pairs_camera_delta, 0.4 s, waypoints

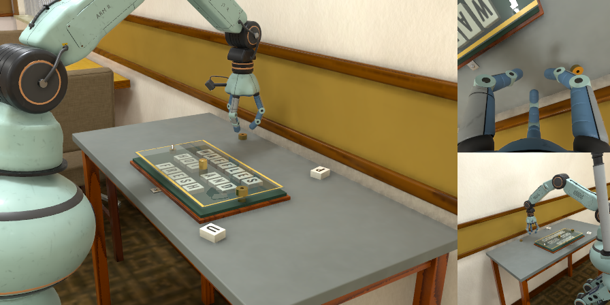R 37 -79 1454, -1 94 34, 45 -30 84, 42, tips 0 -29 146, 25 14 146, -24 15 147. Base. Camera 498, 0 -94 -34

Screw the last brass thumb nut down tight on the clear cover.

position x=+2 y=-13 z=+79 rotation rx=+0.5 ry=-41.6 rz=-15.0 grip=+1 thumb thumb_x=+0 thumb_y=+0 thumb_z=+0 index index_x=+0 index_y=+0 index_z=+0 middle middle_x=+0 middle_y=+0 middle_z=+0 | base forward=+0 left=+0 turn_left=+0.0
